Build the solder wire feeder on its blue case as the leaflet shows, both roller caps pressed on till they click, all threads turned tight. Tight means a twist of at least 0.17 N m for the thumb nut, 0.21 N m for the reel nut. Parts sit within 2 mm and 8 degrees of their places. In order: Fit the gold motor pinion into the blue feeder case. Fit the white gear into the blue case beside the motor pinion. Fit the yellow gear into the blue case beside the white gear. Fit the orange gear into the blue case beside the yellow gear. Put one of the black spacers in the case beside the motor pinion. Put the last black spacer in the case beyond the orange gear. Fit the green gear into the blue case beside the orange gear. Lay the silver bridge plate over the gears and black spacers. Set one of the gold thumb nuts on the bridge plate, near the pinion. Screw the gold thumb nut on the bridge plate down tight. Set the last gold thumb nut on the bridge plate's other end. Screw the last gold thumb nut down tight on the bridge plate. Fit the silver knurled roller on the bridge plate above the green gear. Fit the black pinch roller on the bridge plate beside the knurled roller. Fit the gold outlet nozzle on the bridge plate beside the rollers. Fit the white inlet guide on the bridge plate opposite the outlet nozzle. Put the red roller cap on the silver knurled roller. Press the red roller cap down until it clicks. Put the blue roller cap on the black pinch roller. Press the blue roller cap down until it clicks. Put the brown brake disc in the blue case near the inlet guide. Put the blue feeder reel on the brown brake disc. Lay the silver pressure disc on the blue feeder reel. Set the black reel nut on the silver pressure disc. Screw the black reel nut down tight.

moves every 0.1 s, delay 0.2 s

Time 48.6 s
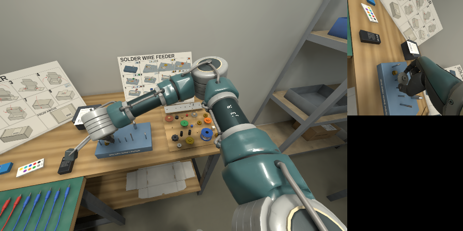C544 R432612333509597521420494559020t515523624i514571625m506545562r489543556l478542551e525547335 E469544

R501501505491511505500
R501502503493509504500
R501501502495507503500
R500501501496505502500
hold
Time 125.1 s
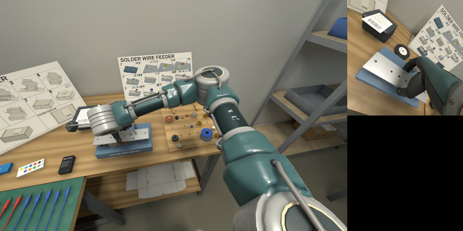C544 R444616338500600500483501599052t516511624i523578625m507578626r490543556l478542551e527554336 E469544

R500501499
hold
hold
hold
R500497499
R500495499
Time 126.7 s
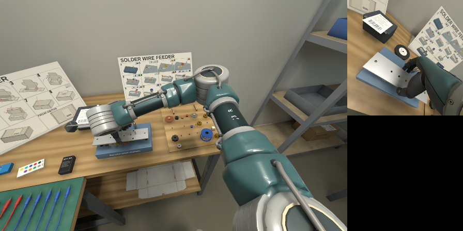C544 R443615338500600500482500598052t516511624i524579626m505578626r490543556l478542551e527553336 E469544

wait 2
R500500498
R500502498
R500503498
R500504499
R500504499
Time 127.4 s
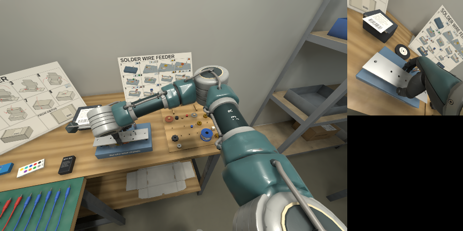C544 R444617338500600500483500598052t516511624i524579626m506578626r490543556l478542551e527554336 E469544

R499503499
R499503499
hold
hold
R500499499
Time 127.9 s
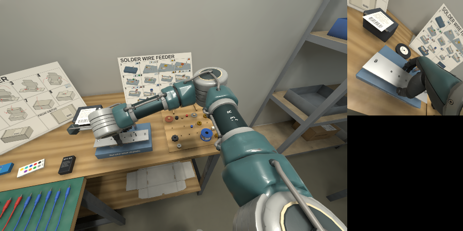C544 R443619338500600500483500598052t515511624i524578626m506578625r490543556l478542551e527555336 E469544

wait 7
Rt501525496i499489498
Rt500512499i500495499m500494499
R500500499t500499500i500501500m500500501
Rm500501500
Rt500499500i500502500m500502500
Rt500499500i500502500m500502499
Rt500497500i500503500m500503500
Rt500494500i500507500m500507500r500499502l500499501
Rt500497500r500498506l501498505
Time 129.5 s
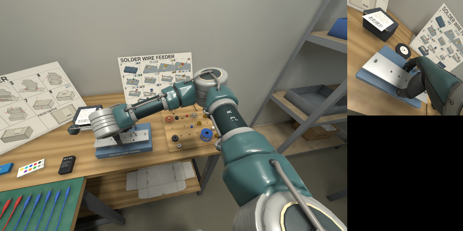C544 R444619338500600500483500598058t516508624i524581625m507581625r490543556l478542551e527555336 E469544

Rt499500500r500499505l500498504
Rr500499503l501498505
Ri499500500r500498503l501499504
Rt500501500r500498503l501500504
R500494499r500499503l500500502
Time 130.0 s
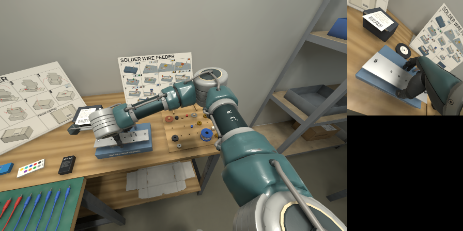C544 R444619338500600500483500598067t515505624i524588625m507587626r490541561l478539556e527555336 E469544

R500484499l500500501
R510477502r500501501
R526476508500501500500r500501501
R540482514500502500500r500501501e544489499
R547490516500503500500
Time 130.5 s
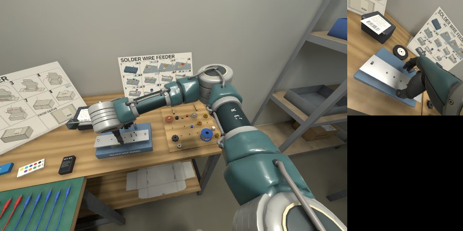C544 R447612339500600500483500598067t515506624i523587625m507588626r490540565l479539559e530552336 E469544

R549499517500503499500
R549506518500503499500
R549511518500503500500e551504486
R550511518500503500500
R550510517500503500500
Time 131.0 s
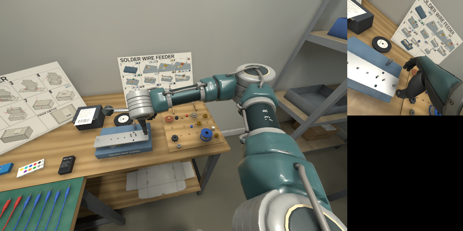C544 R472610349500600500488500599067t515506624i523587625m507588626r490540566l479539559e555551333 E469544

R550510517500503500500
R550511518501503500500e543506475
R550511518501503500500e539503473
R550511518500503500500
R549511517500503500500
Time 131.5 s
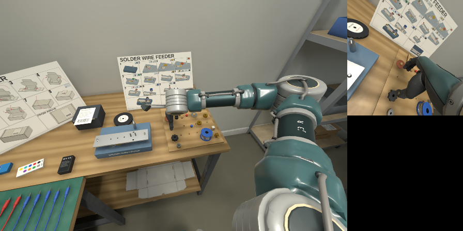C544 R499616359500600500493500600067t515506624i523587625m507588626r490540566l479539559e580554321 E469544

R548510517
R547509517501503500500
R542508514
R534508512500502500500
R523508508
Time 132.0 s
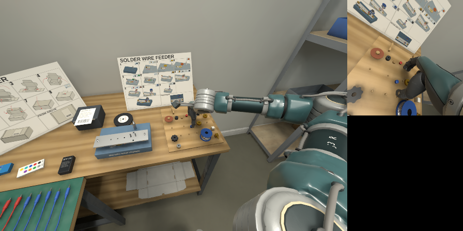C544 R525622369500600500498500600067t515506624i523587625m507588626r490540566l479539559e597556306 E469544

R512509504
R505506501501501499500
R501502499
hold
hold
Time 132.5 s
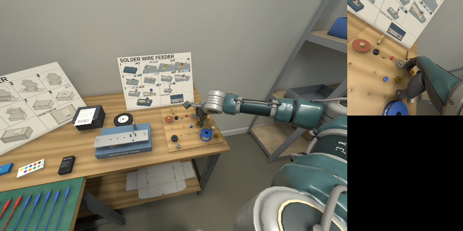C544 R533626372500600500500500600067t515506624i523587625m507588626r490540566l479539559e601557301 E469544

R499502498t500503500i500497500m500497500
R499505498t500509500i500491500m500491500
R499507499t500512500i500489500m500488500
R500506499t500504500i500498500m500498499
R500506499t501517498i500492499m500492498r500500498l500500499
R499506499t500502500i500497500m500498500r500500501l500500501
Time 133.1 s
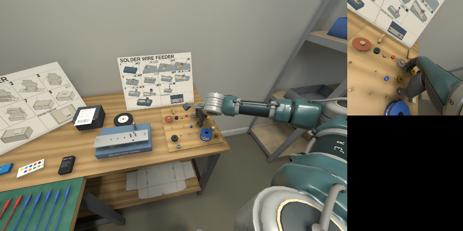C544 R533628372500600500500500600051t515513625i523579626m507579626r490540566l479539559e600557302 E469544

R499506499t500505500i500496500m500496500r500500501l501500500
R500506499t500495501i500501501m500501501l500500501
Rt500497500i500501500
hold
R499499498
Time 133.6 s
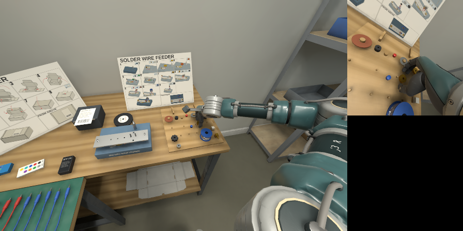C544 R533632372500600500500500600039t515521624i523575626m507575625r490540566l479539559e600557303 E469544

hold
Rt500503500i500497500m500497500
Rt500505500i500495500m500495500
Rt500505500i500495500m500495500
Rt500504500i500495500m500494500
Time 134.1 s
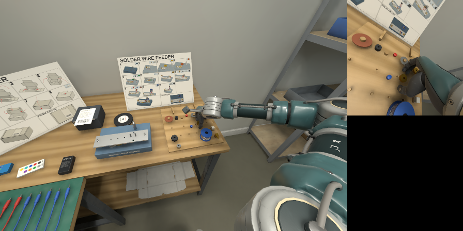C544 R533632372500600500500500600041t515519624i523575625m507575626r490540566l478539560e600557303 E469544

Rt500504500i500495500m500495500
Rt500504500i500495500m500494500
Rt500504500i500495500m500494500
Rt500504500i500495500m500494500
Rt500504500i500495500m500494500
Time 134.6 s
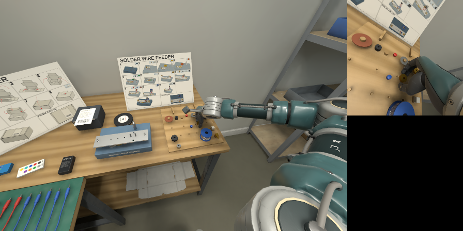C544 R533632372500600500500500600025t515526624i523566625m507566626r490540566l478539560e600557303 E469544

Rt499500500i500495500m500499500
Rt500502500i500499500m500498499
Rt500509498i500497499m500495498r500500499l501500499
Rt501515496i499495498m499493497r500500497l501500497
hold
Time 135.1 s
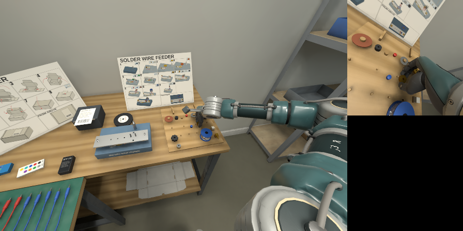C544 R533632372500600500500500600019t515527625i524561626m507561626r490540566l478539560e600557303 E469544

Rt501514496i499494498m499492497r500500497l501500497
Ri499493498r500500497l501500497
R499498499r500500497
R496491498
R490483496500499500500r500500497l500500498
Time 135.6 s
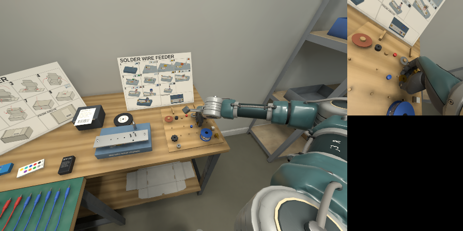C544 R533632372500600500500500600016t515530624i524561625m506560626r490540562l479539556e600557303 E469544

R476481491500497500500
R463483486500495500500
R454484483500494500500r499501498l500501499e483497521
R451486482500493500500e478496524
R450486482500493500500e475496525
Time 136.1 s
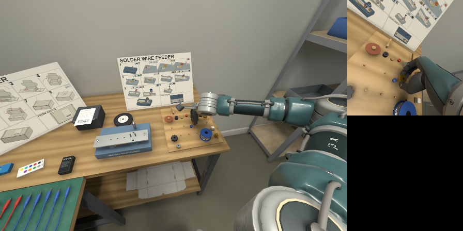C544 R524625369500600500496500600016t515530624i524561626m506560626r491540558l479539553e597557306 E469544

R451487482500493500500r500501499l500501499e472496524
R451486481500494500500e469494524
R451486481500494500500
R450486482500493500500r500502499l500501499
R450487482500493500500
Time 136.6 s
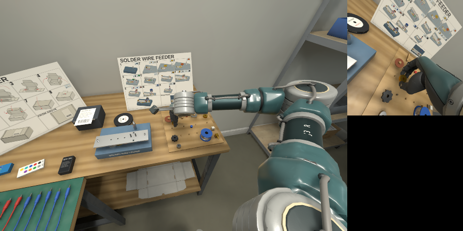C544 R498618360500600501484499599016t515530624i524561625m506560626r490541557l478541551e583554319 E469544

R451487482499493500500e459493519
R451486482500494500500e458491517
R451486482500494501500e457492514
R450488481500493501500e457495512
R450493481500493500500e453495509
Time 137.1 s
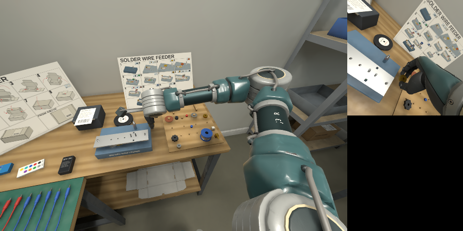C544 R472611351500600500472500596016t515530624i524561625m506560626r490543556l478542551e561551331 E469544

R450497481500494500500
R450500482500494500500
R450500482501493501500
R452503482501493501500i498492497e456503499
R454502483500494500500t501515496i498491497e456500496
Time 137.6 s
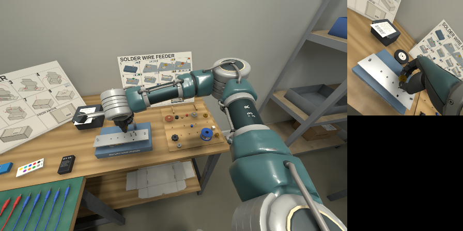C544 R445607342500600500461500592016t515530624i524561626m506560626r490543556l478542551e536548336 E469544

R461501485500495500500t501517495m500492497
R469501487500496501500t502518495i498491497
R480502492500497501500t501516496i498492498
R488503495t501513497i499493498m501494498
R494502497m501493497
